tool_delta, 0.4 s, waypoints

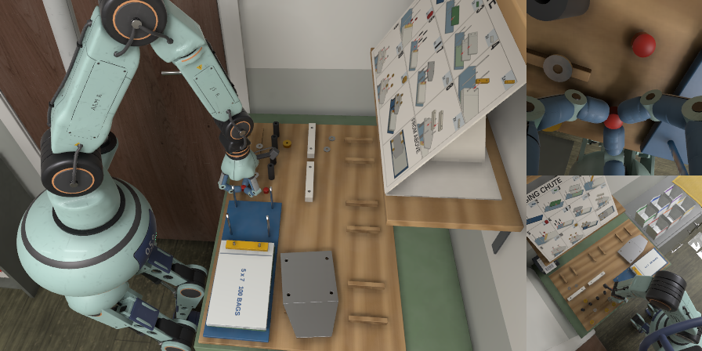R -109 917 734, 0 100 0, -28 0 -96, 10, tips 0 -14 132, 11 6 132, -12 6 131. Base. Camera 932, -5 76 65, 100 6 0

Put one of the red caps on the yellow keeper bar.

R503510428500500500490t500504498i494497496m506497496 B500500500
